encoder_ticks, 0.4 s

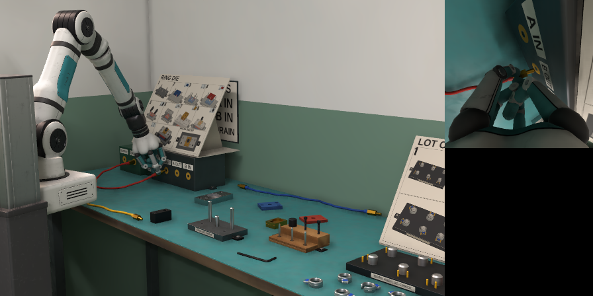R joints -13 23 115 -26 26 126, 611 78 53, 34 -12 -93, -5 -99 11, 2, tips 0 -9 145, -22 7 85, -3 -2 131, -6 12 144, 14 6 110. Torso joints 586. Base. Camera -1005 -1432 531, 79 59 -18, 60 -80 -1
1900,2314,3351,1752,2345,3486,2,0,-9,145,-22,7,85,-3,-2,131,-6,12,144,14,6,110,586,0,0,2048

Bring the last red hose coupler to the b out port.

1904,2323,3336,1758,2348,3476,0,0,1,138,-20,7,93,-4,-3,129,1,-3,134,20,7,96,586,0,0,2048
